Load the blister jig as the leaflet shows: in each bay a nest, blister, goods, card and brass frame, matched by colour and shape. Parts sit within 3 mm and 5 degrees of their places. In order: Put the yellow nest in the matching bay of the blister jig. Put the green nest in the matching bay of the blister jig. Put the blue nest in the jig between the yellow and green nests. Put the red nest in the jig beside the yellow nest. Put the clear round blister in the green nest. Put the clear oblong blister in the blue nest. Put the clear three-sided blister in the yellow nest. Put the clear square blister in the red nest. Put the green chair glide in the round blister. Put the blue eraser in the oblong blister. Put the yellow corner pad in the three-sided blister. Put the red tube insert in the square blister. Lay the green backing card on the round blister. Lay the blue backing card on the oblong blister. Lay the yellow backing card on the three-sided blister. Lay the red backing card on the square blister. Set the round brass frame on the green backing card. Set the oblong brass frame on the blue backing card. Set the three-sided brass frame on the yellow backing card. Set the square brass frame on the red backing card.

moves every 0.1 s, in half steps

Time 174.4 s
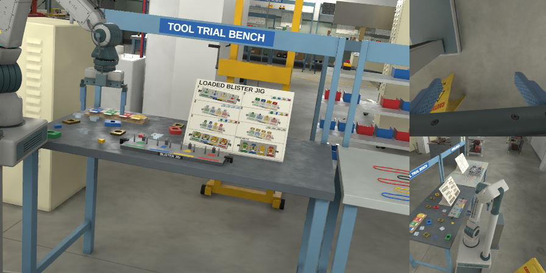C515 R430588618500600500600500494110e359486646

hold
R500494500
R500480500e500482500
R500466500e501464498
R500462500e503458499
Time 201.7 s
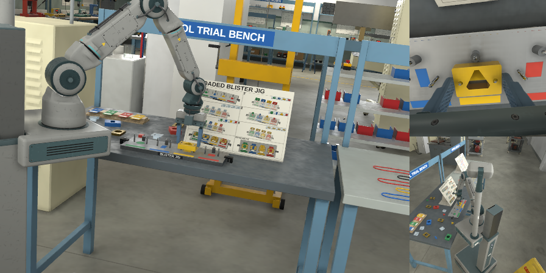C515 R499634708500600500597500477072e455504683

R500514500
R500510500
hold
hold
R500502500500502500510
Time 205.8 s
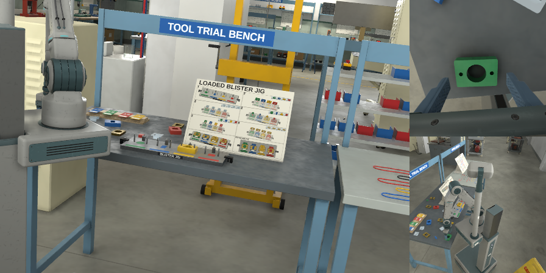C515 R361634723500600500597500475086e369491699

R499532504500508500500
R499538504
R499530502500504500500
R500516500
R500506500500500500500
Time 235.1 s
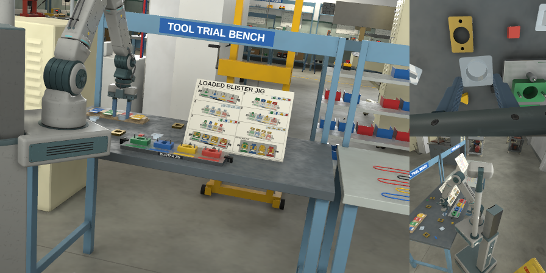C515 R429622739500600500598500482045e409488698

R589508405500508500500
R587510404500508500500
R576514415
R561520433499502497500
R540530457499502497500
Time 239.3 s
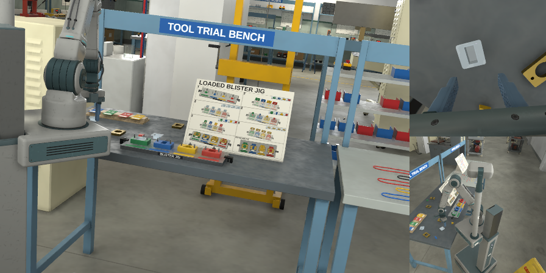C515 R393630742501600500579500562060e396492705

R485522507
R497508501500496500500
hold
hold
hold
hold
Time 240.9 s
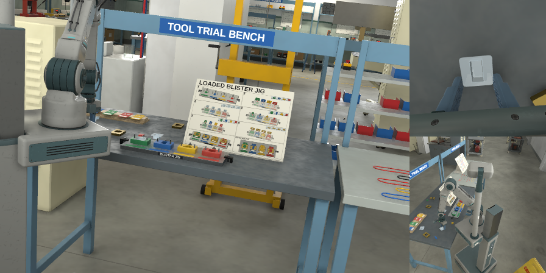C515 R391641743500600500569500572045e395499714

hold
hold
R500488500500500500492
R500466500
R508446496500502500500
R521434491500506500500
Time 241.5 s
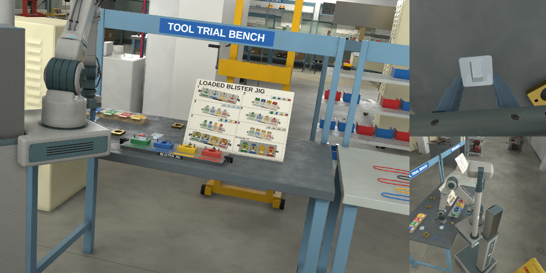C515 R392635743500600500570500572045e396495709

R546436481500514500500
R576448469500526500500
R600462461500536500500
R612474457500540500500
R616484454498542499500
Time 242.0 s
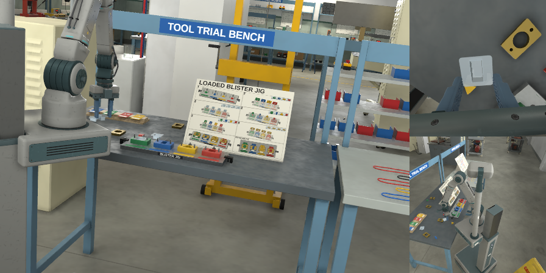C515 R413622735500600501585500552045e407485694

R616492452498544499500
R616496454500544500500
R616500454500544500500
R617502454500544500500
R617504454500544500500
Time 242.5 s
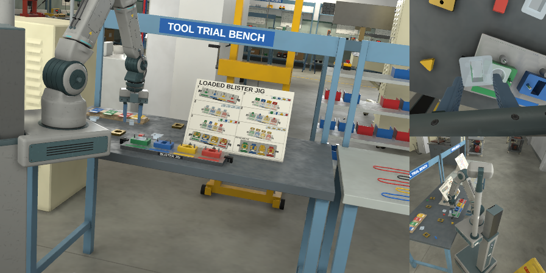C515 R444621722500600500599500513045e420485687

R616506452500542500500e546514492
R614510453498540499500e548518497
R600516461499534497500e552522498
R580524468501526498500e549524501
R550530480501516498500e542524507
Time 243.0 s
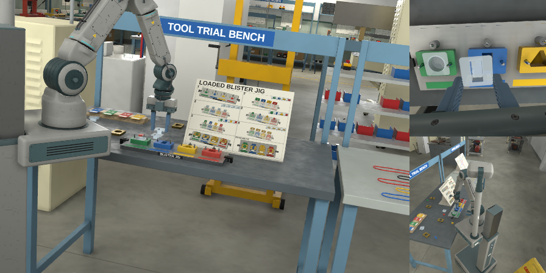C515 R472625711500600500598500480045e434490685

R520536492500506500500e534524513
R504532500
hold
hold
R498500499
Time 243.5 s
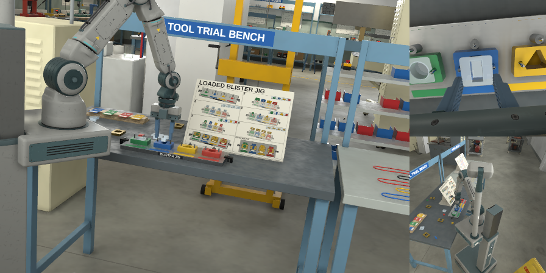C515 R474630710500600500597500477045e439494687

hold
hold
R499502502500502500500
R499504502
R500508500500502500500
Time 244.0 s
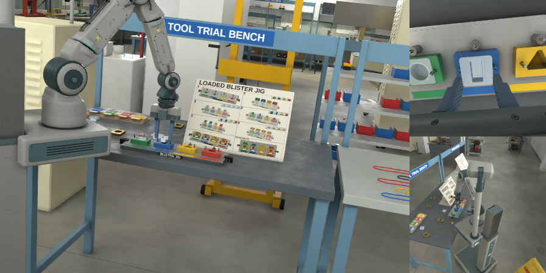C515 R474631710500600500597500476045e439495688

R500512500
R500514500
R500512500
R500512500
R500512500
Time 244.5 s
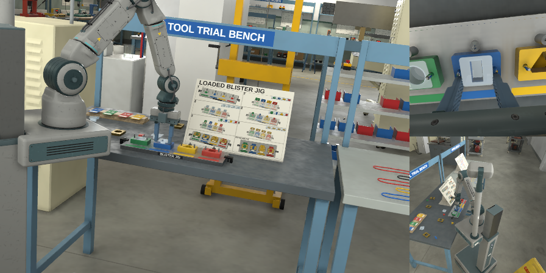C515 R474635710500600500597500476045e442497689

R500510500
hold
R500502500
hold
R500502500500500500504
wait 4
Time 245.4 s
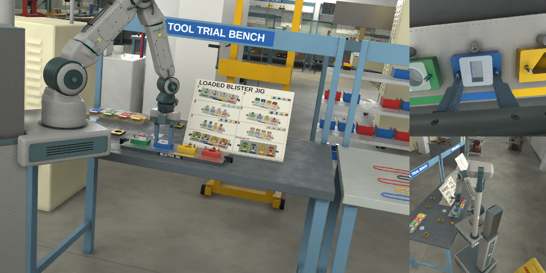C515 R474636710500600500597500476045e442498690

R500502500500500500510
R500502500500500500508
hold
hold
hold
hold
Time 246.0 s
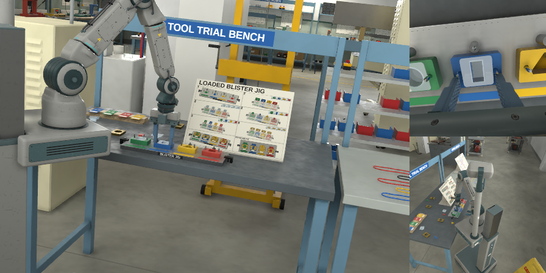C515 R474636710501600500597499476053e442498690

R500480500
R497460503500498500500
R479456522500492500500
R458468544500484500507
R437480572500470500500
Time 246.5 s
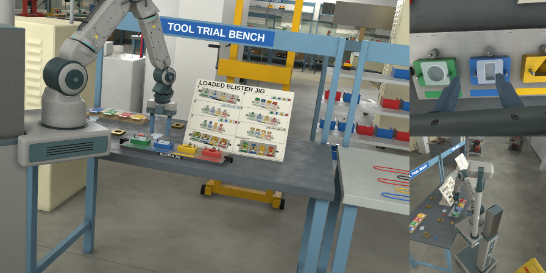C515 R468628716501600500599499484060e435493689

R421484590500456500500
R414490598500446500500
R412494599500440500500
R412496599500436500500
R410496599500436500500
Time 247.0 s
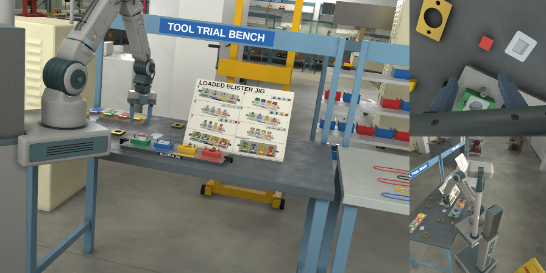C515 R445625743501600500593499537060e424493698

R410498599500438500500
R412498599502438501500e469522544
R412500599502436501500
R412500599500436500500
R412502599500438500500
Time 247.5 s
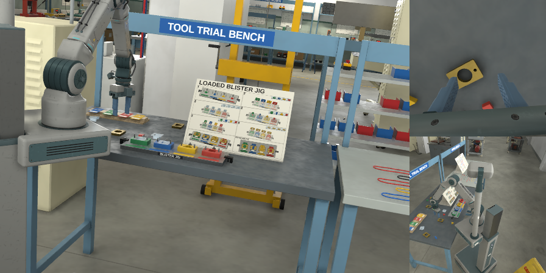C515 R421625770501600500556500583060e416499711

R413504600500438500500
R414508598502438501500
R414512598502438501500
R416518593502444501500
R424522585500452500500
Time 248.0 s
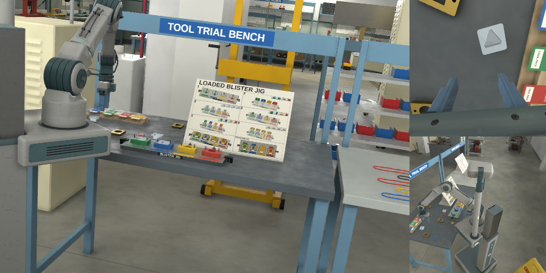C515 R398629796500600500504500600060e410514725

R445528563500466500500
R469530537502480501500
R488520515502492501500
R497506503
hold
hold
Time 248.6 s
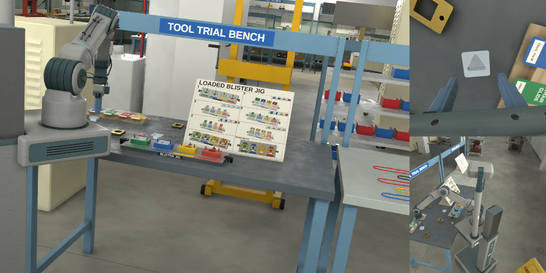C515 R391634803500600500490500600060e406525732

hold
hold
R500516500
R498534499
R498540499
R500532500
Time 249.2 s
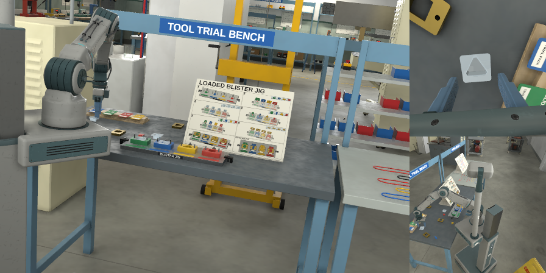C515 R391639803500600500490500600060e406528734

R501518498
hold
hold
hold
R500500500500498500480
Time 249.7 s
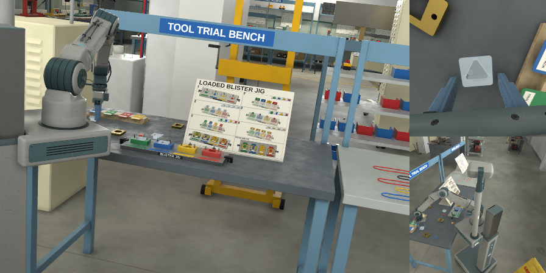C515 R391642803500600500490500600057e406529735

hold
hold
hold
R500488500500500500492
R500466500
R507446494500502500500
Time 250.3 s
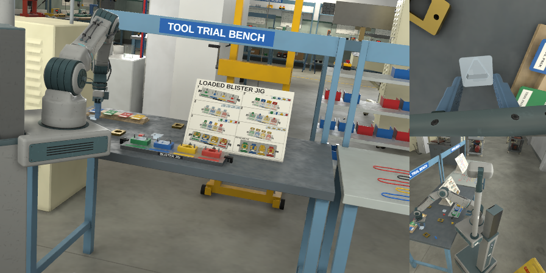C515 R391639803500600500490500599045e406527734

R517438483500506500500
R539442465500512500500
R562452444500522500500e525432452
R579462425500532500500e527430444
R588472418500542500500e530438443
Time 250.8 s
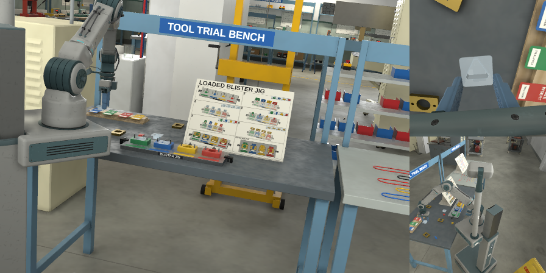C515 R403625791500600501506499600045e411511723

R592482415497550501500e531446445
R594488415497552501500
R594490415498552499500
R592494413500552500500
R592496413500552500500
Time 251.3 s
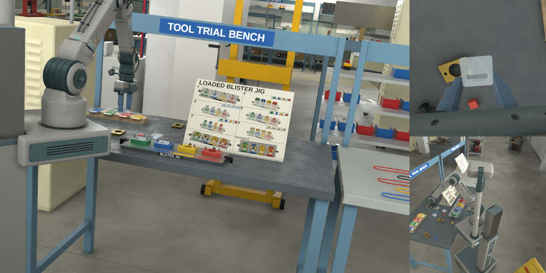C515 R428621769500600501551499586045e419499708

R594498414498554499500
R594498415498554499500
R594500414500552500500
R594500414500552500500
R592500413499552502500
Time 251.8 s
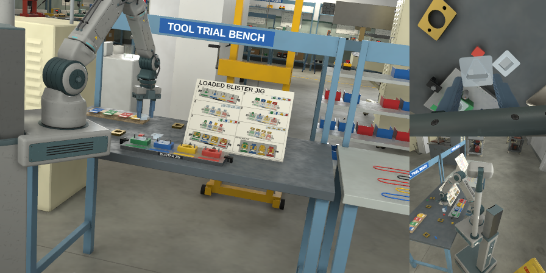C515 R454621745500600501586499550045e428493697

R592502415499552502500
R594504414498552499500
R594504414498552499500
R594504415500552500500
R594508415500548500500e537510475
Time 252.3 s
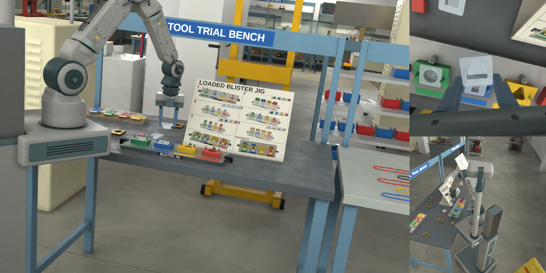C515 R479622722500600500600500504045e438493687

R591510417500542500500
R579516427498532499500
R565520441499520497500
R542528462501510498500
R516536485500504500500
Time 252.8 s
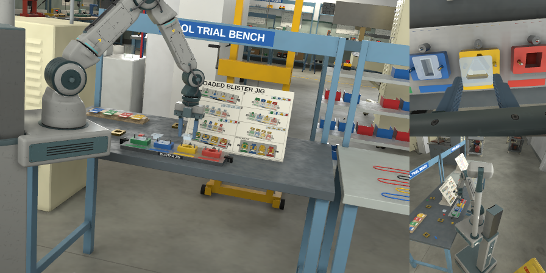C515 R498627704500600500597500478045e448498682

R503532497
hold
R500502500
hold
hold
R500502500
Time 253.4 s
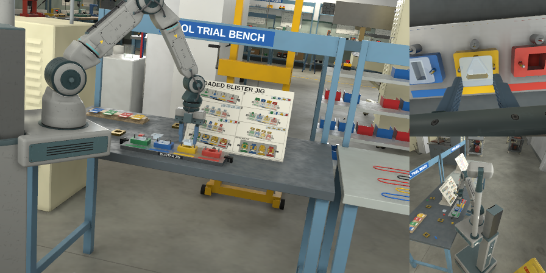C515 R498631704500600500597500477045e451501683

R498504499500502500500
R500506500
R500510500
R500512500
R500512500
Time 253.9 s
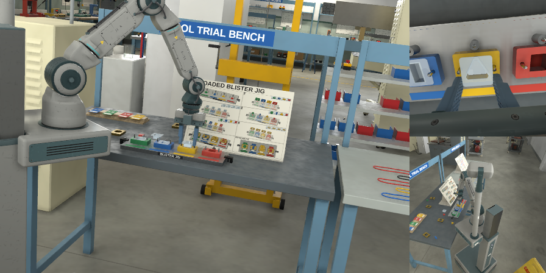C515 R498633704500600500597500476045e452502684

R500512500
R500512500
R500510500
R500506500
R500504500
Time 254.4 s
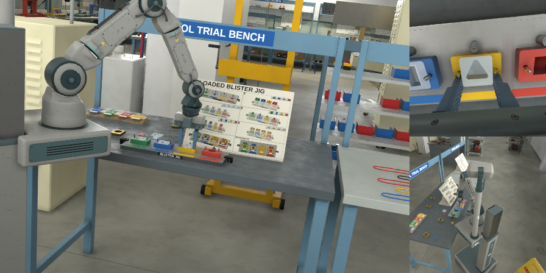C515 R498636704500600500597500476045e453504685

hold
hold
R500500500500500500510
R500500500502500501508
hold
R501500498500500500500
